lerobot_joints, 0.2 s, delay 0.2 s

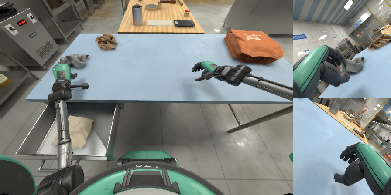R joints 59 75 -70 108 33 -26 56, 576 -296 853, 33 13 -93, 93 13 35, 45, tips 15 17 124, 21 77 125, 4 77 126, -13 77 122, -28 79 109. L joints 8 6 22 104 15 -16 -9, 592 428 875, 76 24 -61, -58 -18 -79, 33, tips 16 -23 125, 21 -71 126, 4 -71 125, -12 -71 122, -27 -73 110. Torso joints 227. Base. Head 0 48. Camera 139 0 1265, 55 0 -83, 0 -100 0
{"right_j1.pos": 59.3, "right_j2.pos": 75.4, "right_j3.pos": -70.5, "right_j4.pos": 107.9, "right_j5.pos": 33.2, "right_j6.pos": -25.8, "right_j7.pos": 55.7, "right_grip.pos": 47, "right_thumb_x.pos": 15.2, "right_thumb_y.pos": 16.7, "right_thumb_z.pos": 124.3, "right_index_x.pos": 21.2, "right_index_y.pos": 77.0, "right_index_z.pos": 125.2, "right_middle_x.pos": 3.7, "right_middle_y.pos": 77.2, "right_middle_z.pos": 125.6, "right_ring_x.pos": -12.8, "right_ring_y.pos": 76.9, "right_ring_z.pos": 121.5, "right_little_x.pos": -27.8, "right_little_y.pos": 79.2, "right_little_z.pos": 109.2, "left_j1.pos": 7.8, "left_j2.pos": 6.0, "left_j3.pos": 21.6, "left_j4.pos": 103.5, "left_j5.pos": 15.3, "left_j6.pos": -15.8, "left_j7.pos": -9.1, "left_grip.pos": 34, "left_thumb_x.pos": 15.5, "left_thumb_y.pos": -23.0, "left_thumb_z.pos": 124.7, "left_index_x.pos": 21.0, "left_index_y.pos": -70.9, "left_index_z.pos": 125.6, "left_middle_x.pos": 4.0, "left_middle_y.pos": -70.8, "left_middle_z.pos": 125.3, "left_ring_x.pos": -12.2, "left_ring_y.pos": -70.8, "left_ring_z.pos": 121.7, "left_little_x.pos": -27.1, "left_little_y.pos": -73.3, "left_little_z.pos": 109.5, "t1.pos": 226.8, "forward.pos": 0.0, "left.pos": 0.0, "turn_left.pos": 0.0, "pan.pos": 0.0, "tilt.pos": 48.0}

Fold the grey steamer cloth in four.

{"right_j1.pos": 59.3, "right_j2.pos": 75.4, "right_j3.pos": -70.5, "right_j4.pos": 107.9, "right_j5.pos": 33.2, "right_j6.pos": -25.9, "right_j7.pos": 55.8, "right_grip.pos": 48, "right_thumb_x.pos": 15.5, "right_thumb_y.pos": 17.0, "right_thumb_z.pos": 124.3, "right_index_x.pos": 21.2, "right_index_y.pos": 76.5, "right_index_z.pos": 125.2, "right_middle_x.pos": 3.7, "right_middle_y.pos": 76.6, "right_middle_z.pos": 125.5, "right_ring_x.pos": -12.7, "right_ring_y.pos": 76.4, "right_ring_z.pos": 121.5, "right_little_x.pos": -27.4, "right_little_y.pos": 78.8, "right_little_z.pos": 109.2, "left_j1.pos": 8.8, "left_j2.pos": 13.2, "left_j3.pos": 18.6, "left_j4.pos": 98.4, "left_j5.pos": 19.1, "left_j6.pos": -13.4, "left_j7.pos": -8.9, "left_grip.pos": 40, "left_thumb_x.pos": 14.9, "left_thumb_y.pos": -19.4, "left_thumb_z.pos": 124.7, "left_index_x.pos": 21.0, "left_index_y.pos": -73.0, "left_index_z.pos": 125.6, "left_middle_x.pos": 4.0, "left_middle_y.pos": -74.5, "left_middle_z.pos": 125.4, "left_ring_x.pos": -12.3, "left_ring_y.pos": -73.6, "left_ring_z.pos": 121.7, "left_little_x.pos": -27.0, "left_little_y.pos": -77.0, "left_little_z.pos": 109.5, "t1.pos": 226.8, "forward.pos": 0.0, "left.pos": 0.0, "turn_left.pos": 0.0, "pan.pos": -0.1, "tilt.pos": 48.0}
